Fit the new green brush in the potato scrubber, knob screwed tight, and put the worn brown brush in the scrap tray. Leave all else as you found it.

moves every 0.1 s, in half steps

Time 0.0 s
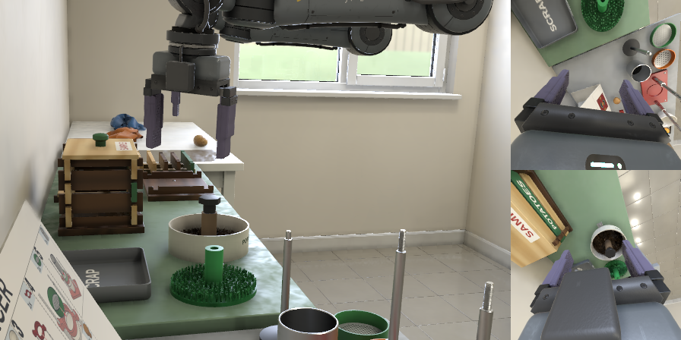C512 R469542578499600499600501499094e560493589 L477541454496600507595506471094e568484470

hold
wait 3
Le501500493
hold
Le496498490
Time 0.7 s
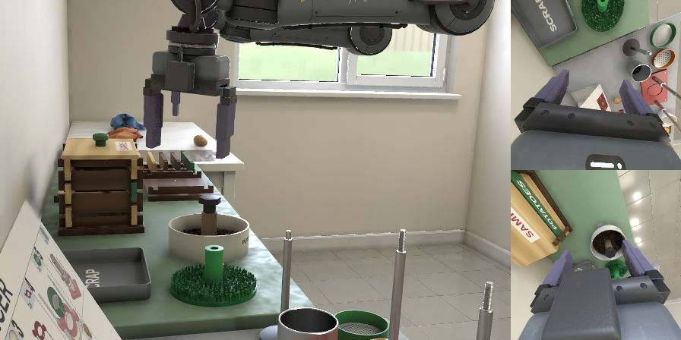C512 R469542578499600499600501499094e560493589 L477540454496600507595505471094e568484469

hold
Le489494489
Le484490485
Le484490485
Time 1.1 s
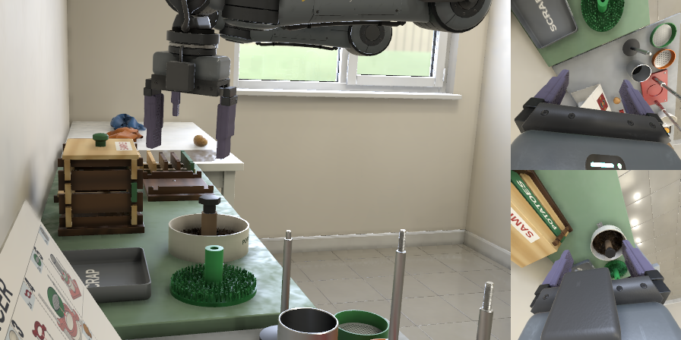C512 R469542578499600499600501499094e560493589 L477541454496600507595505471094e566483466

Le484488485
Le484486482
Le482486479
Le481484476
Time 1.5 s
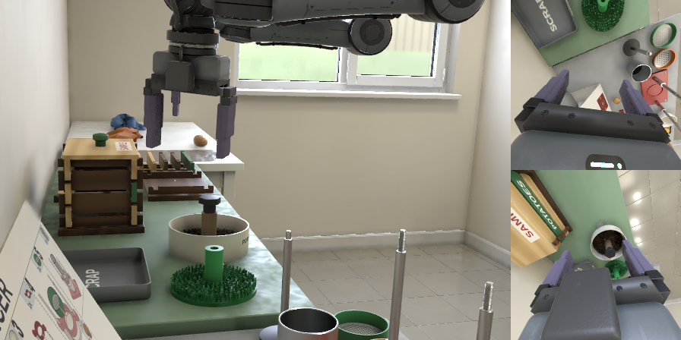C512 R469542578499600499600501499094e560493589 L477541454496600507595506471094e562481462

Le480482475
Le480480469
Le480478466
Le481476465
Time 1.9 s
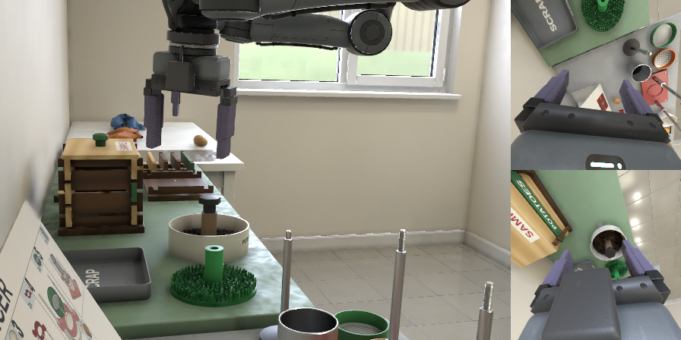C512 R469542578499600499600501499094e560493589 L477541454496600507595506471094e558476456

L499500501e483476463
Le484474462
Le486474460
R500500500500500500466 L501498499500500500466e488474463
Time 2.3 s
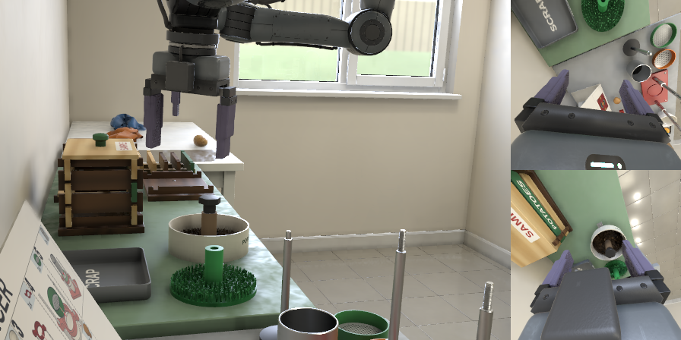C512 R469542578499600499600501499094e560493589 L477541454496600507595506471094e555471447

R516506490500494500500 L517504506504496501500e507492467
R538514476500486500500 L537510517511488503500e532502448
R563526461500478500500 L571520528520482503500e563518436
R576530449500472500500 L589524535524478504500e594538447
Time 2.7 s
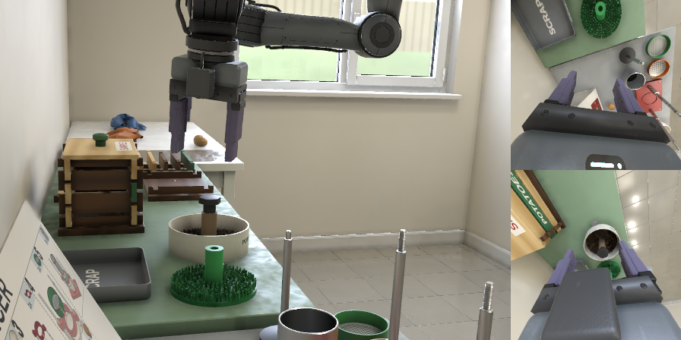C512 R476545573499600499600501509074e567495589 L485542457493599513597509479061e562471437

R586532444500470500500 L598528541525474506500e616550465
R587534446501470499500 L595526543525474506500e624558497
R586534444500468500500 L594524542525474506500e630560525
R586532444500468500500 L594524539525474506500e635550532
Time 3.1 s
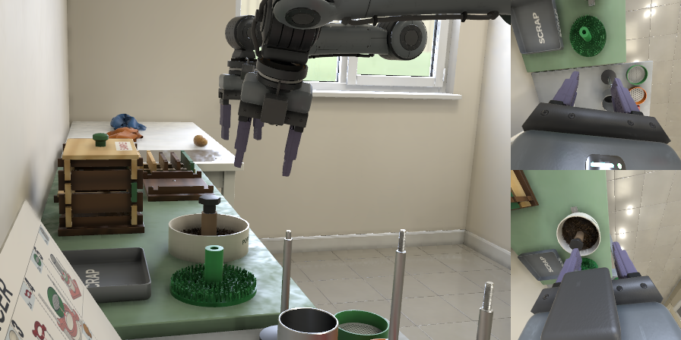C512 R495552561499600499595501532060e581495593 L506548466485594530599515501060e588484435

R587532443500468500500 L595524535525474506500e637532526
R585534443500468500500 L592524535525474506500e637520532
R585534443499468499500 L592524538525474506500e636512545
R586534444500468497500 L594524539525474506500e636502550
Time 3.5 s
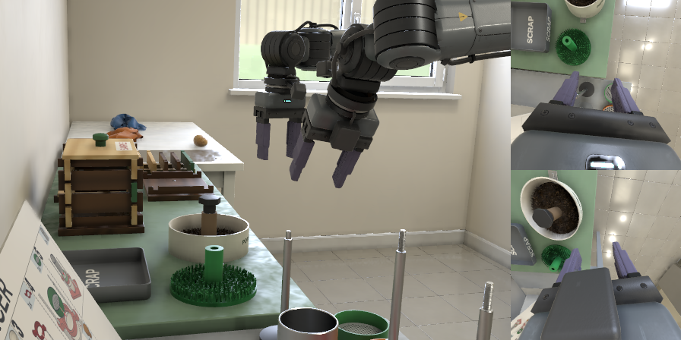C512 R514560548499600499584501554060e588494600 L527553474474586543596517523060e618489443

R587532443501470499500 L594524536524474507500
R585532443500470500500 L594524536524474507500
R585532446500468500500 L594524536525474506500
R586532444499468499500 L594524536525474506500
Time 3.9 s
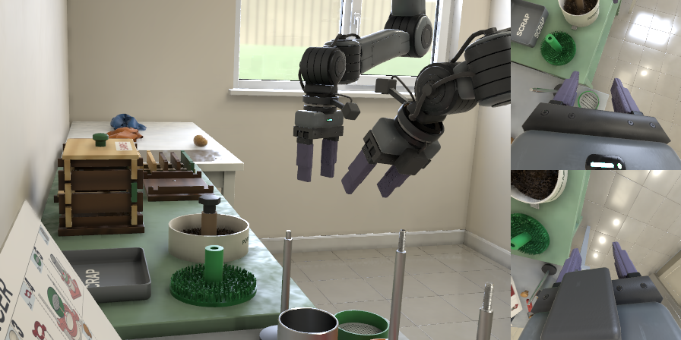C512 R534567536500600501569500573060e586493607 L547558482461576552588514545060e645484454

R575528450499472499500 L592522535523474506500
R561524459500478500500 L594522536524474504500
R538516473500486500500 L592524535525474506500
R514506489 L591522533524474507500
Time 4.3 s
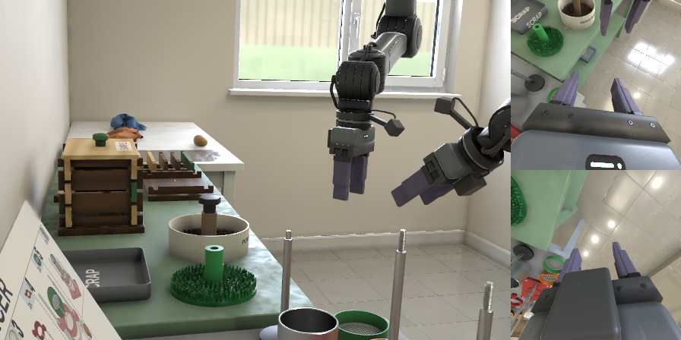C512 R547572527500600501556500583060e582493607 L568563490448564556577507564060e662476467

L581520532521476504500
L567516527518480504500
L543510517511488503500
L518504507
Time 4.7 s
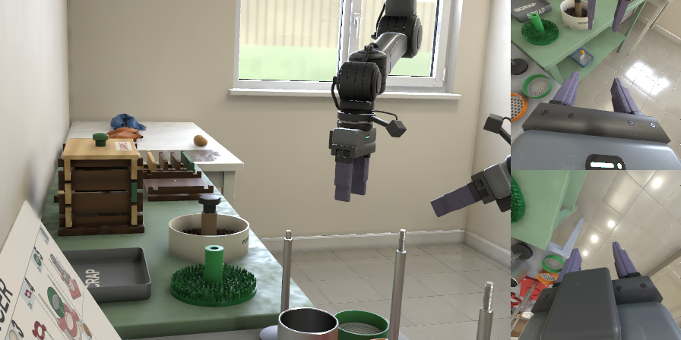C512 R547572527500600500555500583060e582493607 L583567495437555555566500575060e669470474

hold
L499500499500500500500
hold
hold
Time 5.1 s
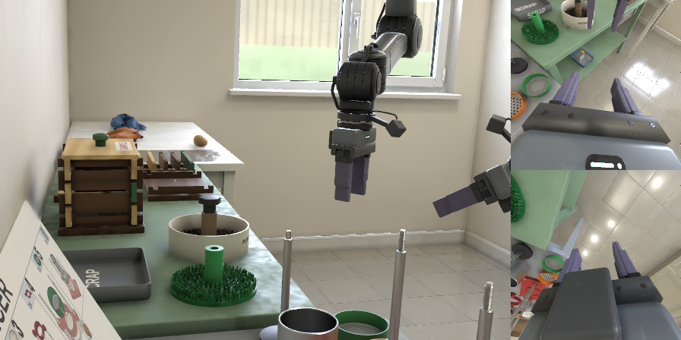C512 R547572527500600500555500583060e582493607 L583567495437555555566500575060e669470475

B503498500
B510493500
B521487500
B531481501
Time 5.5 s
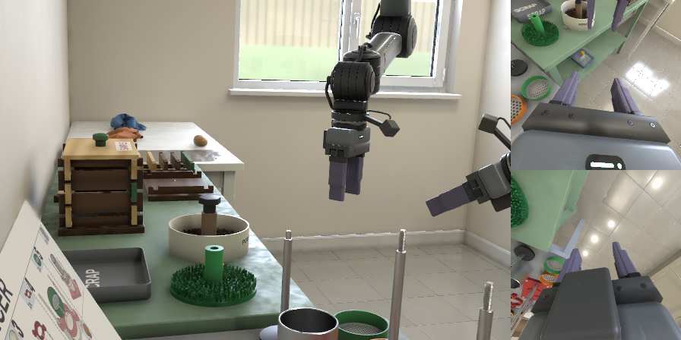C512 R543572528500600500555500583060e577493608 L578567497437555555566500575060e664470476

B540476501
B546471501
B551468500
B553467500
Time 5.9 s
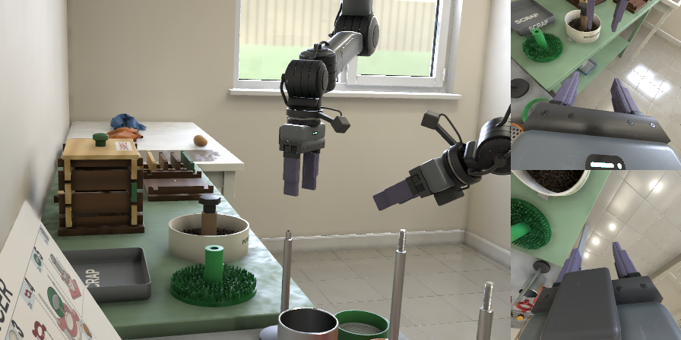C512 R520572535500600500555500583060e555493615 L556567503437555555566500575060e642470483

R500500500 B554466501
B553467501
B550469501
B544473501
